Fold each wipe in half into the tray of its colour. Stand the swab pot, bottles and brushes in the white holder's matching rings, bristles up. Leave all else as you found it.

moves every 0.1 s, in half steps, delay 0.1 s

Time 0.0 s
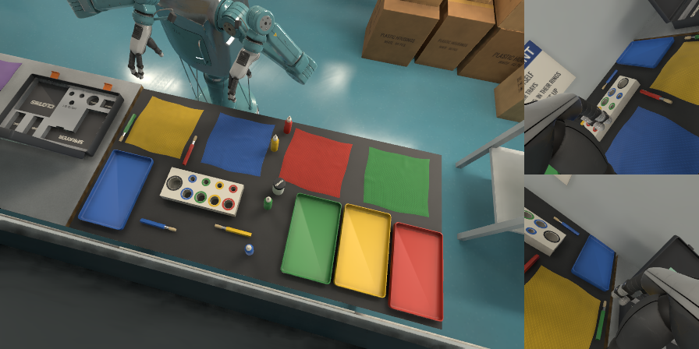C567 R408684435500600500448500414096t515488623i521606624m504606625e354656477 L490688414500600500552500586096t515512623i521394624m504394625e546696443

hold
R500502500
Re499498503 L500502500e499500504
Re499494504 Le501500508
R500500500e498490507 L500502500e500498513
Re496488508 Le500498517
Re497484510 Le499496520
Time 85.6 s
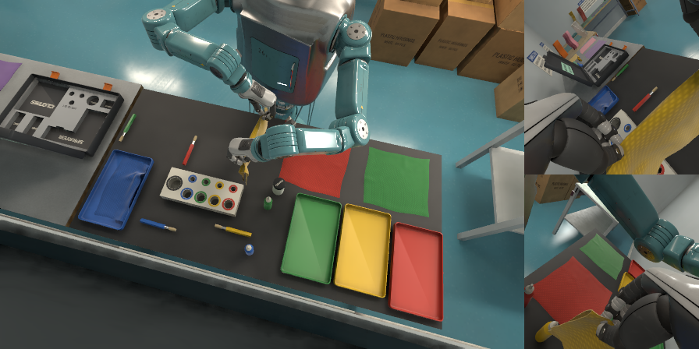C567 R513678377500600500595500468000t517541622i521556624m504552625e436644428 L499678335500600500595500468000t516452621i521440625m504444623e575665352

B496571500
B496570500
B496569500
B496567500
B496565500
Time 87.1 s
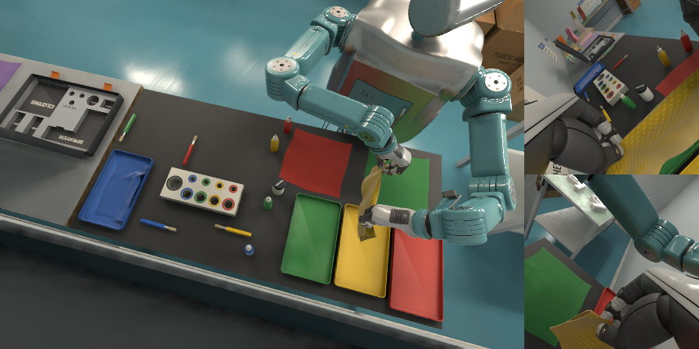C567 R602678330500600500595500468000t517541622i521556624m504552625e526644380 L588678289500600500595500468000t516452621i521440625m504444623e665665305

B498522500
B499517500
B500511500
B500506500
hold
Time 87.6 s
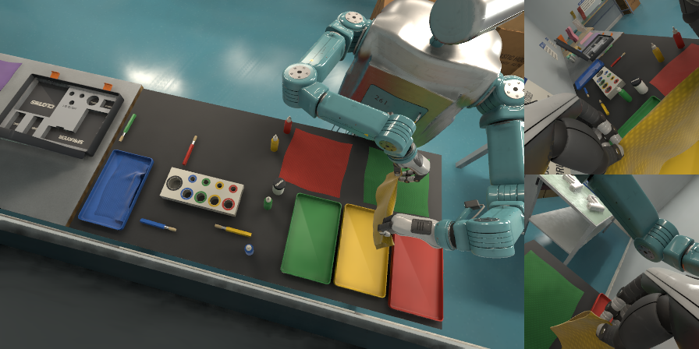C567 R610678326500600500595500468000t517541622i521556624m504552625e533644377 L596678285500600500595500468000t516452621i521440625m504444623e672665301

hold
hold
hold
hold
hold
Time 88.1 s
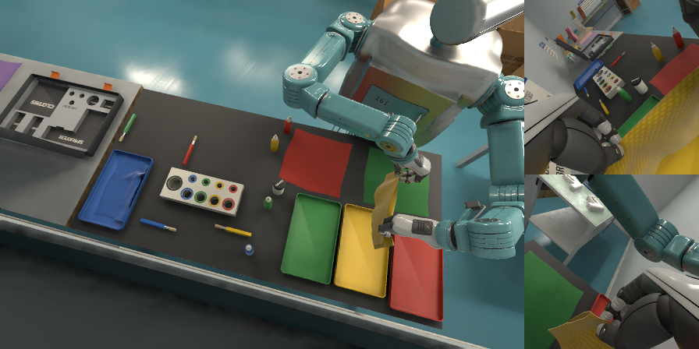C567 R610678326500600500595500468000t517541622i521556624m504552625e534644377 L596678284500600500595500468000t516452621i521440625m504444623e673665301

hold
hold
hold
hold
hold
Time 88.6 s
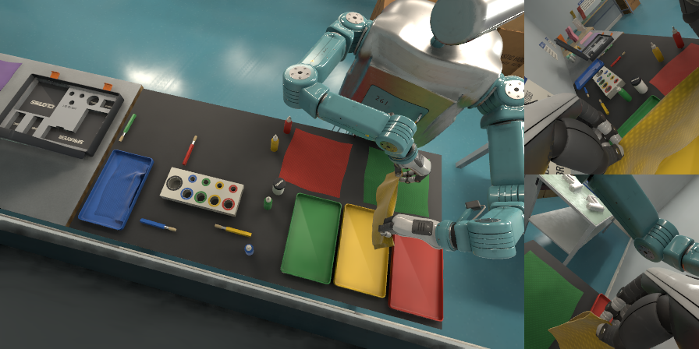C567 R610678326500600500595500468000t517541622i521556624m504552625e534644377 L597678284500600500595500468000t516452621i521440625m504444623e673665301

hold
hold
hold
hold
hold
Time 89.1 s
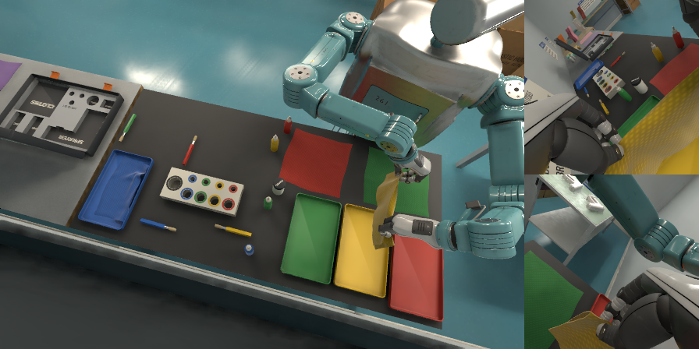C567 R610678326500600500595500468000t517541622i521556624m504552625e534644377 L597678284500600500595500468000t516452621i521440625m504444623e673665301

hold
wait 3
R503502497 L503502497
R505506492 L507506491498498501500
R508510486499500498500 L512510485496498499500
R510514481497500499500 L515512482496498499500
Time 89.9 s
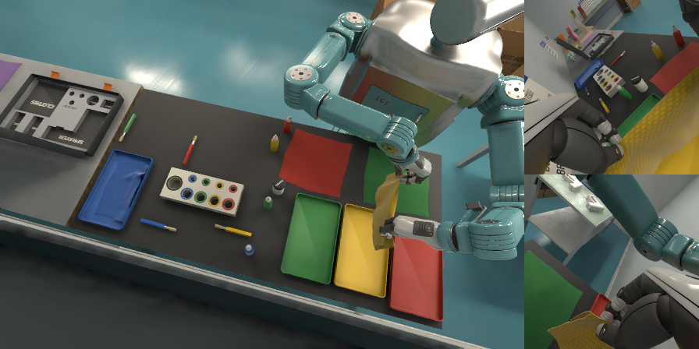C567 R611678325500600500595500468000t517541622i521556624m504552625e534644376 L598678283500600499595500469000t516452621i521440625m504444623e673665301

R513518478497502499500 L518516479494498500500
R516520473497502499500 L522520473494496500500
R519520472497502497500 L524522472494496500500
R517520470 L523520470492496501500
R518520472497502499500 L521520471492496501500
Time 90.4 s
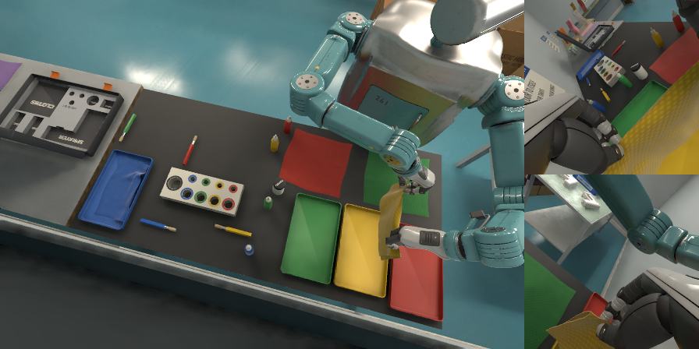C567 R615684317502600498594497467000t517541622i521556624m504552625e540648372 L603684276500600493596498472000t516452621i521440625m504444623e679668301

R518520472495502498500 L524520472494496500500
R518520472 L524520472494496500500
R517520470497500499500 L521520471492496501500
R518520472497502499500 L523520470492496501500
R518520472497502497500e522498490 L524520472492496501500
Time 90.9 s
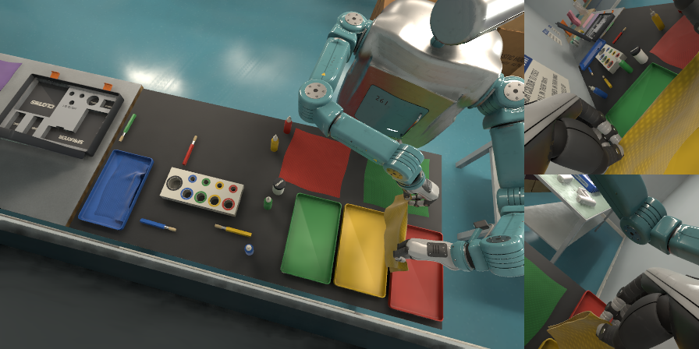C567 R620689310504600496594495466000t517541622i521556624m504552625e546651369 L609689268500599486597497476000t516452621i521440625m504444623e684670302

R518520472e523490492 L524520472491496499500
R517520470497500497500e526498489 L522522473493498498500
R516522473 L520524473494498500500
R514526476497502499500 L518526474
R515530477 L515530477498498501500
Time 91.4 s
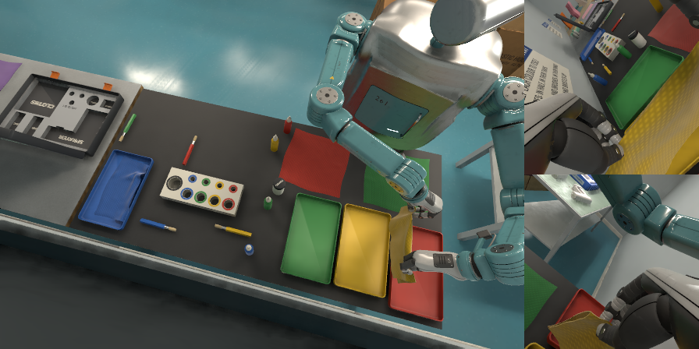C567 R625695302506600494594492466000t517541622i521556624m504552625e553652366 L615695260500598481597496478000t516452621i521440625m504444623e689672303

R512534481 L512534481
R510536481 L512536481
R510536481 L512536481
R513538483 L511538483
R512538487 L510538488
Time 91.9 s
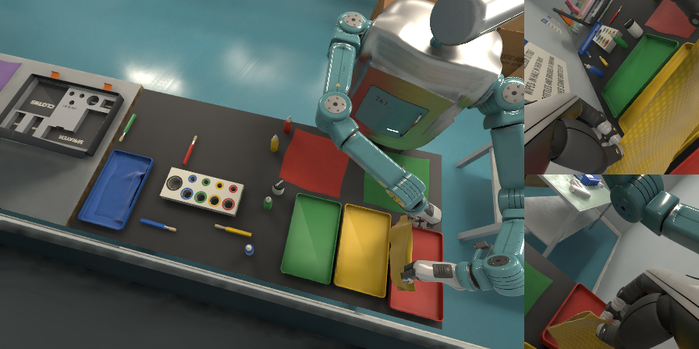C567 R628704297506600493593492465000t517541622i521556624m504552625e560658364 L618704255500598480598496479000t516452621i521440625m504444623e689675304

R506540493 L506540493
R497538499 L497538499
R484532504499500498500 L484534504499500498500
R471528508499500496500 L473528508499500496500
R465524509498500494500 L466522510499500496500
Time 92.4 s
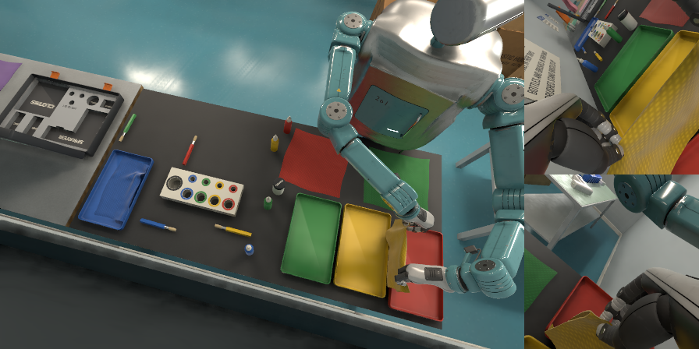C567 R627713297507600493593491465000t517541622i521556624m504552625e561663365 L617713255501598480598495479000t516452621i521440625m504444623e689679305

R463522509498500494500e461516516 L463520509499500496500
R465522509498500494500e465514515 L465522509499500496500
R465524509498500494500 L465524509499500496500
R467528510500500494500 L466526510499500496500
R467526510 L467526508
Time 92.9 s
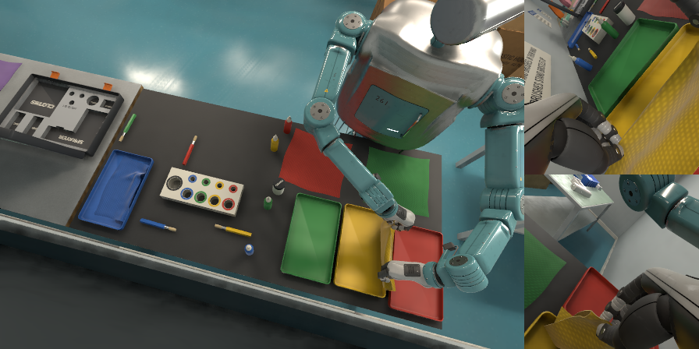C567 R617719299512599491593486465000t517541622i521556624m504552625e552668369 L608719257504598479597491479000t516452621i521440625m504444623e682680305

R467526510501500496500 L467526510499500496500
R467526508499500496500 L469526507
R467528508499500496500 L467526508499500498500
R467526508499500496500 L467526510499500496500
R465526509499500496500 L467526510
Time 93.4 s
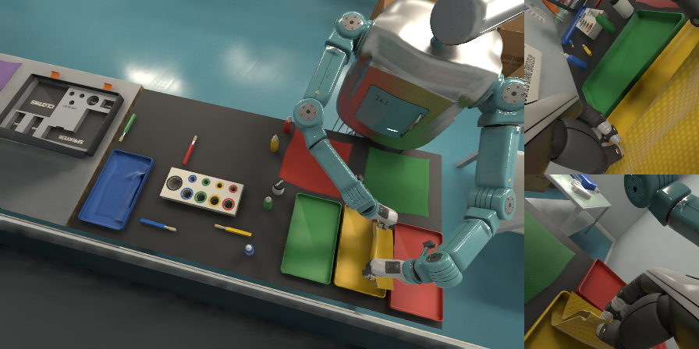C567 R609726302515598491592482465000t517541622i521556624m504552625e545674373 L599726259507597479597488479000t516452621i521440625m504444623e674682306

R467526510499500496500 L465524509499500498500
R467526508501500496500 L465526509499500498500
R467524508501500496500 L466524510499500496500
R465524509499500496500 L467526510
R466526510499500496500 L467524508
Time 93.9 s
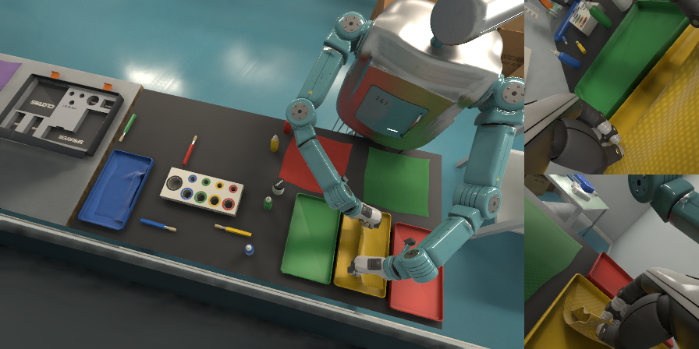C567 R600733304519598490591478466000t517541622i521556624m504552625e541680378 L590733262510597478597485479000t516452621i521440625m504444623e664683308

R469522509 L470522507497500499500
R477518506499500498500 L477516506
R482514504499500498500 L482512504499500498500
R486510503 L486508503
hold
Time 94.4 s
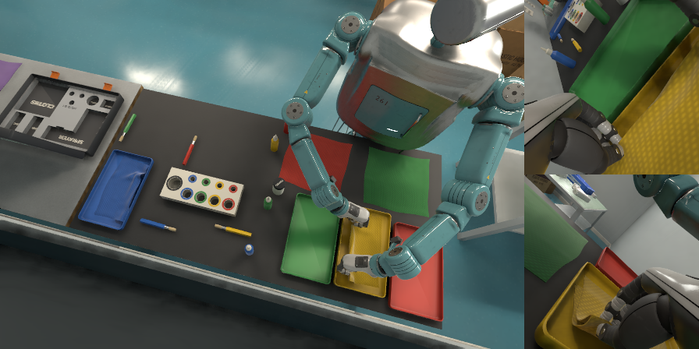C567 R593738306522597489591476466000t517541622i521556624m504553625e538685382 L584738264511597477596484479000t516452621i521440625m504444623e656682311

hold
hold
R502494499 L502496499
R502488499499500503500 L502488499501500502500
R504480499500500506500 L503480497501500504500
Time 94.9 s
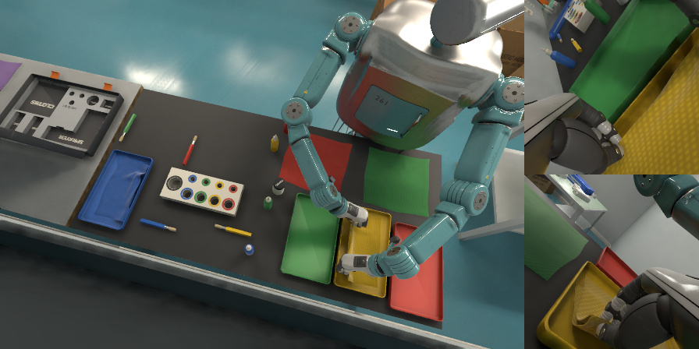C567 R593737305521597489591476466000t517541622i521556624m504553625e538684382 L584737264511597477596484479000t516452621i521440625m504444623e656682311

R504474499501500508500 L505474496502500506500
R505464496501500508500 L505464496505500507500
R505460496502500510500 L505460496505500509500
R505456496502500510500 L503456497503500509500e517486487
R501456497502500510500 L501458497503500508500e515484488
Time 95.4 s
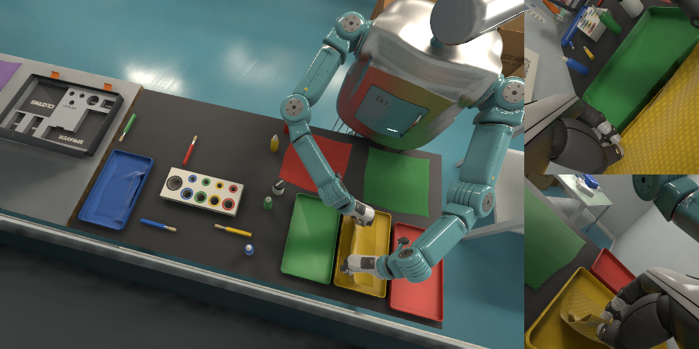C567 R594729305514599490592484466000t517541622i521556624m504553625e536678380 L585729263505598480597491479000t516452621i521440625m504444623e659681309

R498456501502500510500 L497456499503500508500
R494458502503500509500 L494458502503500508500
R494456502503500509500e493460492 L494458502503500508500
R494456500503500508500e495458491 L494458502503500508500
R492458501503500508500 L492456501502500506500
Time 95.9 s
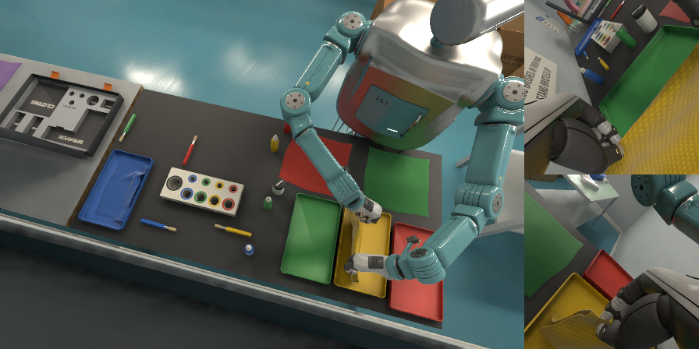C567 R593717305505600492593492465000t517541622i521556624m504553625e535669378 L583718263498598482598498478000t516452621i521440625m504444623e662678307

R491460503503500508500 L488458502501500504500
R489464504501500508500 L487466505
R488472502 L488472502501500502500
R490480502501500504500 L490480502
R492486503 L492486503
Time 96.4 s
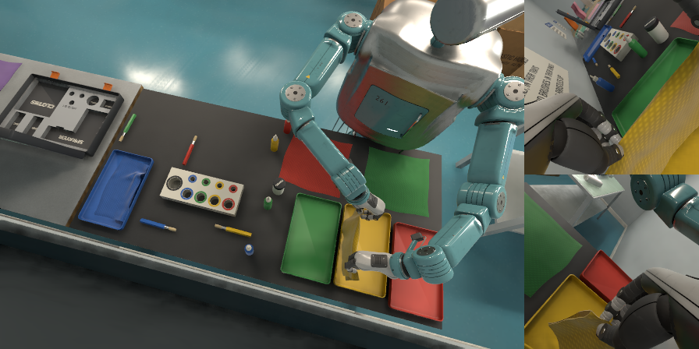C567 R590708306499600493594498465000t517541622i521556624m504552625e533661377 L580708264496599483598501478000t516452621i521440625m504444623e661674306

L496492501
R500496500
hold
hold
hold
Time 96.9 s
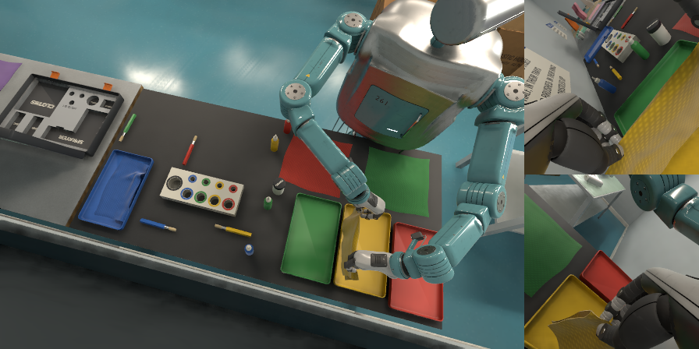C567 R589707306498600493594499465000t517541622i521556624m504552625e533660377 L580707264496599483598501478000t516452621i521440625m504444623e660673306

hold
hold
hold
hold
hold
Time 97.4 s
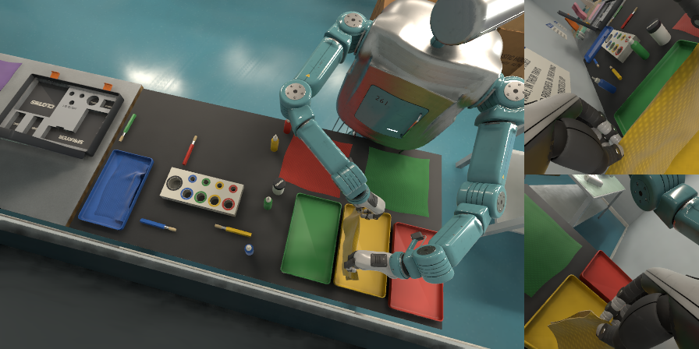C567 R589707306498600493594499465000t517541622i521556624m504552625e533660377 L580707264496599483598501478000t516452621i521440625m504444623e660673306

hold
hold
hold
hold
hold
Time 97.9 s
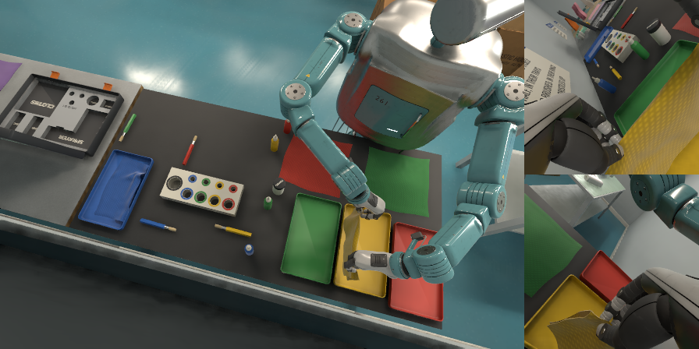C567 R589707306498600493594499465000t517541622i521556624m504552625e533660377 L580707264496599483598501478000t516452621i521440625m504444623e660673306

hold
hold
hold
hold
hold
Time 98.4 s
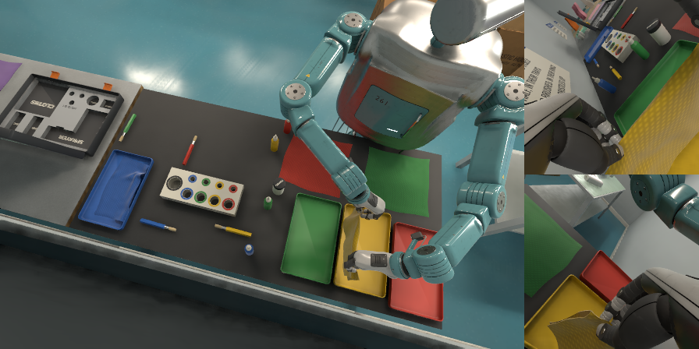C567 R589707306498600493594499465000t517541622i521556624m504552625e533660377 L580707264496599483598501478000t516452621i521440625m504444623e660673306

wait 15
R500506500 L498504501
R498510501 L498510501
R499516503 L497518503
R501522502 L497522503
R504528501501500502500 L501526502501500502500
R508530499 L506530500499500504500
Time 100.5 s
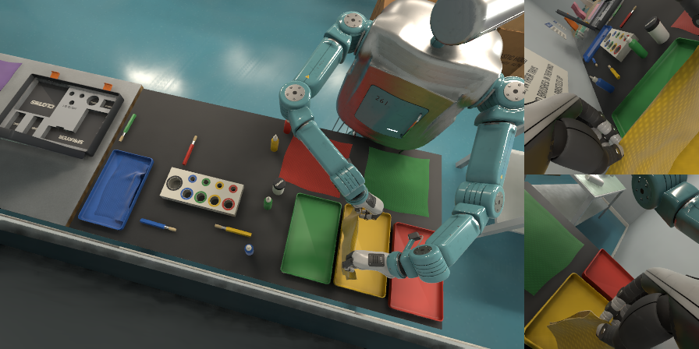C567 R589710306498600493594499465000t517541622i521556624m504552625e533662378 L579710264496599483598501478000t516452621i521440625m504444623e659675306

R512530498499500504500 L514532497501500508500
R516530496500500506500 L518530496503500509500
R516530496503500508500 L518530496503500509500
R514532497503500508500 L518532496502500510500
R513530495501502508500 L518530496502500512500
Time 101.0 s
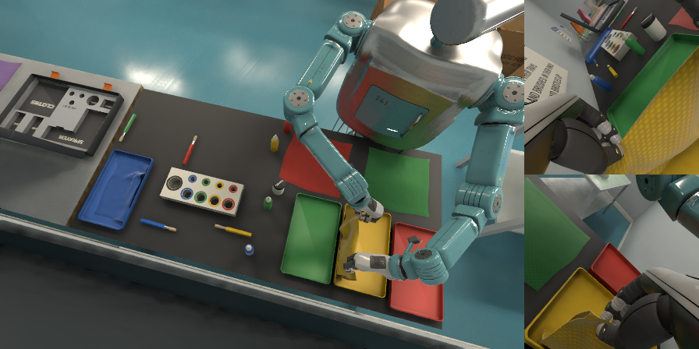C567 R592718306494600495594504465000t517541622i521556624m504552625e537665376 L582718264489598485597507478000t516452621i521440625m504444623e664681307

R518528496499502509500e517498489 L521526494502500512500
R519526495499504509500 L521526494504500511500
R522524496499506509500 L523526494505500513500
R524526496497506510500 L523528494503500514500
R524526496497504510500m501494497 L523526494503500514500
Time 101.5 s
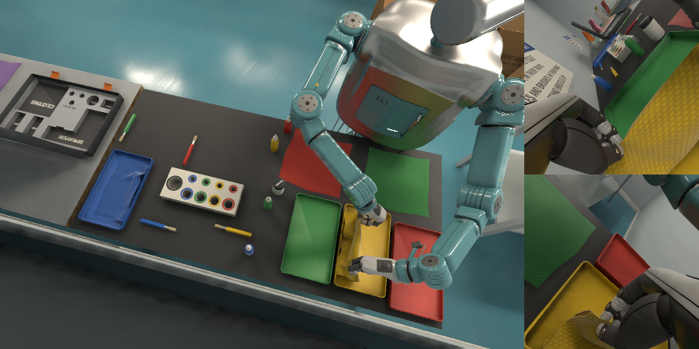C567 R596725305486599495592511462000t517541622i521556624m504552625e542665373 L587725262479597488596519479000t516452621i521440625m504444623e670687309

R521524494499504509500 L523524494503500514500
R521522494499504509500 L523524494504500511500
R521520494499502509500e528512490 L523522494504500511500
R521518494500502511500e529516492 L523520494503500514500
R521518494500502511500e533516490 L522520496503500514500
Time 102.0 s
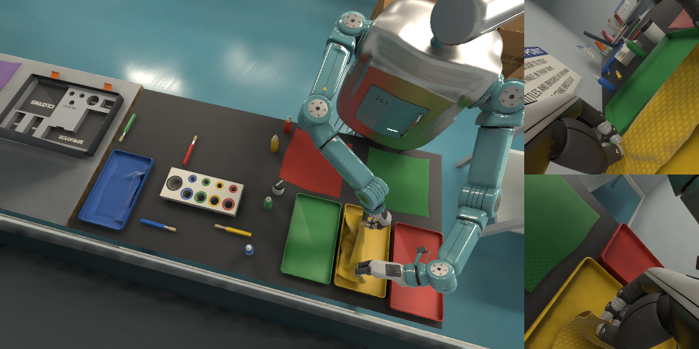C567 R602732303477597494589518459000t517541622i521556624m505553625e549667370 L593731261467594491593530480000t516452621i521440625m504444623e675692312

R521520494500502511500e533514492 L523520494505500513500
R519520495500502511500e533512492 L523520494504500511500
R519520495500502511500e534512494 L521520494502500512500
R518518496499500509500e532514495 L519518495502500512500
R516512496498500507500e526512497 L516514496502500510500
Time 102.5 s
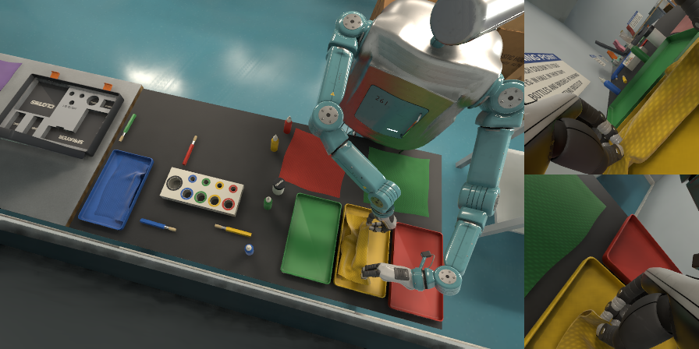C567 R607737302467594495586528457000t517541622i521556624m505553625e559671367 L599737259455589494588543481000t516452621i521440625m504444623e678696314

R512510498500500506500e521512499 L512512498502500506500
R508508499e516510498 L508508497501500504500
R504504499e506506500 L504504499
hold
hold
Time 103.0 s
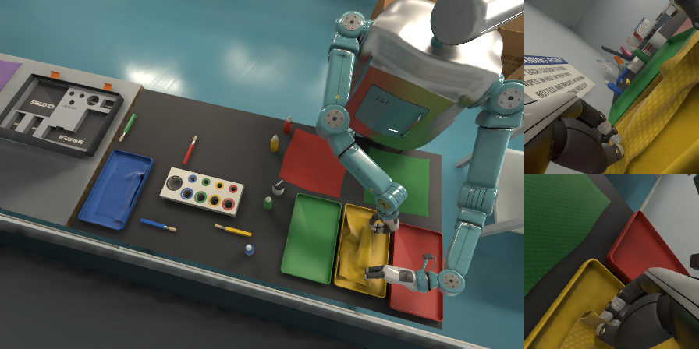C567 R610739301464593495585531457000t517541622i521556624m505553625e562673367 L601739259451587495586547481000t516452621i521440625m504444623e678697315

hold
R502498499 L504498499
R506496498 L508496497
R512494498499500498500 L511494496
R514492497 L513492495
